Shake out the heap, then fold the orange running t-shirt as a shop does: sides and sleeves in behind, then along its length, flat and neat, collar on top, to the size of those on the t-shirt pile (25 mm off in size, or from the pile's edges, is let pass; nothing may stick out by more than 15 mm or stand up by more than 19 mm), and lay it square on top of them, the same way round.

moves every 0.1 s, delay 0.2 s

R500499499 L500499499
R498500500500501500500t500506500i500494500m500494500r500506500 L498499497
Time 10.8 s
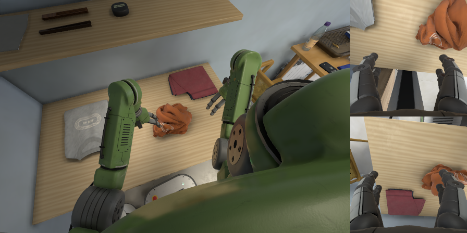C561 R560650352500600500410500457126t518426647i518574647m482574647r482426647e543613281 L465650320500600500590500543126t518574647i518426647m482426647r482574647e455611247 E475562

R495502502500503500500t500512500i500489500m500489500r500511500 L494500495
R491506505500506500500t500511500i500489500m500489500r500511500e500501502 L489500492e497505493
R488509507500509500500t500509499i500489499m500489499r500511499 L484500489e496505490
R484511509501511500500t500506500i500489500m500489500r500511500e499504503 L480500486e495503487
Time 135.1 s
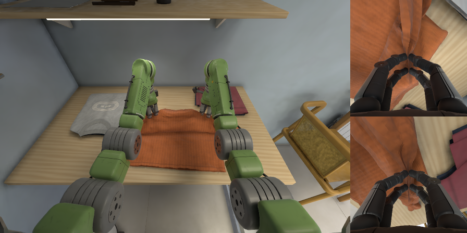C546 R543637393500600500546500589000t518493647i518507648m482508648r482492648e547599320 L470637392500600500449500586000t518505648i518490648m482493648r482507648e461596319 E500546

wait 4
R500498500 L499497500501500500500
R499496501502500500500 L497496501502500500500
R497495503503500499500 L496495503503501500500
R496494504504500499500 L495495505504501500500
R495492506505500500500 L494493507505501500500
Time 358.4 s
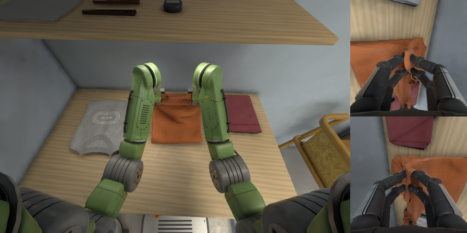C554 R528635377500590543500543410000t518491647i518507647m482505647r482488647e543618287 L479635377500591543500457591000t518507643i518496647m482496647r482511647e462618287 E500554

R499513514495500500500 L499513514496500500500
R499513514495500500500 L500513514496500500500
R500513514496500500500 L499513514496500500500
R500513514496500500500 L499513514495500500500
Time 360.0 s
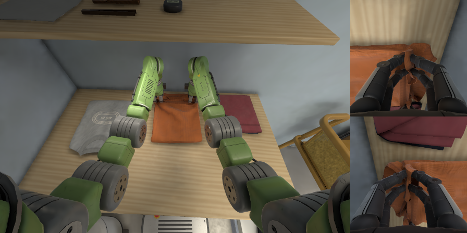C554 R527661400500599513500513401000t518491647i518507648m482505647r482488647e540603315 L478661400500599513500487599000t518507644i518496646m482495647r482511647e465604315 E500554

R500502501
R500500499 L499500499
hold
hold
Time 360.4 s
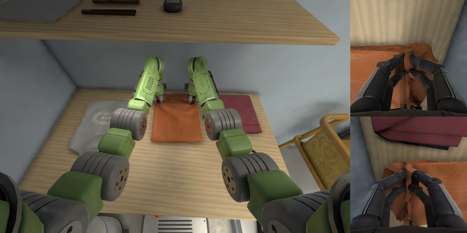C554 R527664401500599510500510401000t518491647i518507648m482505647r482488647e539601318 L478663401500599510500490599000t518507644i518496646m482495647r482511647e465601318 E500554

hold
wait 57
R500500499 L500499499
R500500500 L500500500
R500501501499500500500 L500501501499500500500
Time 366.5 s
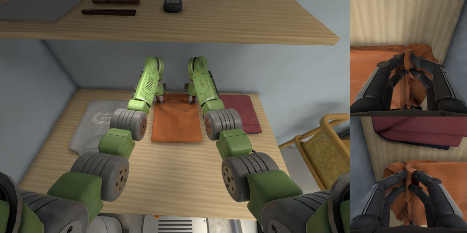C554 R527663401500599511500511401000t518491647i518507648m482505647r482488647e539601318 L478663401500599511500489599000t518507644i518496646m482495647r482511647e465601318 E500554

R500501501 L500502501
R500502501499500500500 L499502501499500500500
R500502502499500500500 L499503501499500500500
R500502502499500500500 L499502502499500500500
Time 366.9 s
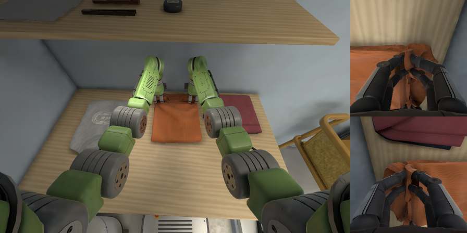C554 R527665402500600509500509400000t518491647i518507648m482505647r482488647e539599320 L478664402500600510500490600000t518507644i518496646m482495647r482511647e465599320 E500554

R501502501499500500500 L500503502
R501502501 L500502502499500500500
R500501501499500500500 L499502501
R500501500 L499500500
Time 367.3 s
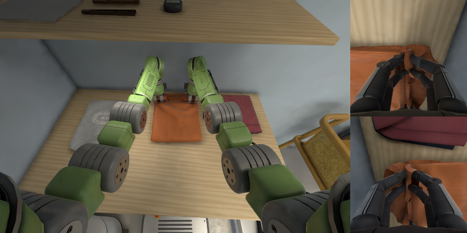C554 R527666404500600508500508400000t518491647i518507648m482505647r482488647e539596322 L478666404500600508500492600000t518507644i518496646m482495647r482511647e465596323 E500554

R500500500 L499500499
hold
hold
hold
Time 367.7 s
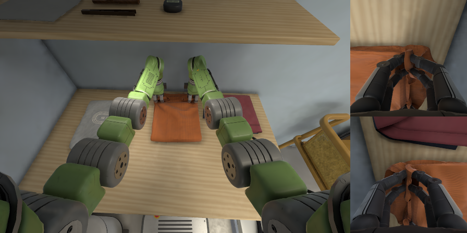C554 R527667405500600507500507400000t518491647i518507648m482505647r482488647e539594324 L478667405500600507500493600000t518507644i518496646m482495647r482511647e465594324 E500554

hold
hold
R500498497
R500498496 L499498497
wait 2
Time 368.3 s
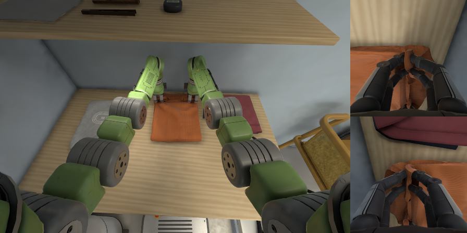C554 R527667404500600507500507400000t518491647i518507648m482505647r482488647e539594324 L478667404500600507500493600000t518507644i518496646m482495647r482511647e465594324 E500554

L500499497
hold
hold
R501498498r500548463 L499498498r500452462
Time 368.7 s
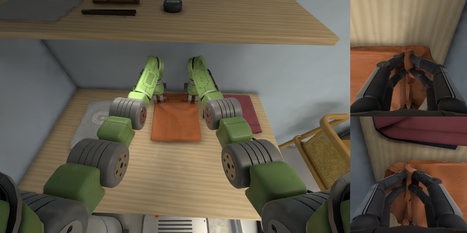C554 R527667404500600507500507400000t518491647i518507648m482505647r482488647e539594323 L478667404500600507500493600000t518507644i518496646m482495647r482511647e465595323 E500554

R501498499t500529481i500461469m500462470r500540472 L499498499t500478486i500536471m500539468r500459471
R501498500t500509493i500485489m500487490r500518490 L499498500t500496497i500511490m500514489r500483490
Rt500490499i500510498m500512499r500494499 L500498500t500512502i500486499m500487498r500507499
R500498500t500485500i500516500m500518500r500488500 L500499499t500516503i500481500m500482499r500513500
R500499499t500484502i500519501m500519501r500486501 L500498500t500517504i500480502m500480501r500517502
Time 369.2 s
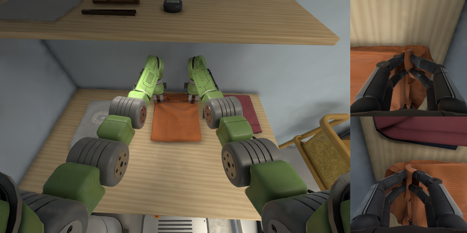C554 R527666405500600507500507400001t518491646i518508646m482507646r482489646e539593325 L478666405500600507500493600000t518508644i518494646m482494646r482510646e465593324 E500554

R500497500t500491501i500512501m500512501r500490501 Lt500508502i500488502m500488502r500511502
R500498499t500498500i500504500m500504500r500497500 L499498499t500501500i500496501m500496501r500504501
R500497499t500501500i500499500m500499500 L499499498
R500498499r500501500 L500497500i500501500m500501500r500499500
